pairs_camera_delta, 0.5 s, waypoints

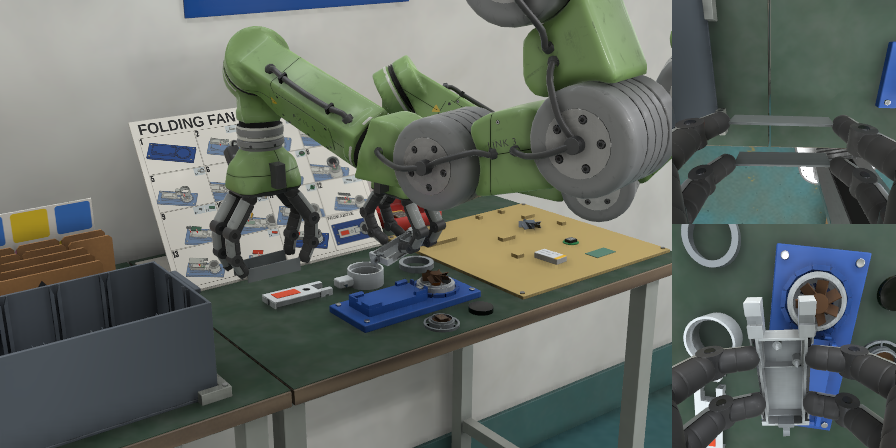R 102 35 1368, 2 92 39, 65 28 -70, 28, tips 19 -23 130, 18 21 130, -18 21 130, -18 -21 130. L -91 43 1161, 3 95 31, 84 -19 51, 75, tips 18 43 146, 18 -48 146, -18 -46 146, -18 46 146. Base. Camera 1327, -3 -95 -31

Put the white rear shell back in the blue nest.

R: position x=-23 y=+60 z=-28 rotation rx=-6.6 ry=+6.9 rz=+4.7 grip=-15 thumb thumb_x=+0 thumb_y=+3 thumb_z=-2 index index_x=-2 index_y=-5 index_z=-2 middle middle_x=-2 middle_y=-3 middle_z=-1 ring ring_x=-2 ring_y=+4 ring_z=-2 | L: position x=+0 y=+0 z=+0 grip=-15 thumb thumb_x=+0 thumb_y=-4 thumb_z=+0 index index_x=+0 index_y=+5 index_z=+0 middle middle_x=+0 middle_y=+4 middle_z=+0 ring ring_x=+0 ring_y=-3 ring_z=+0 | base forward=+0 left=+0 turn_left=+0.0
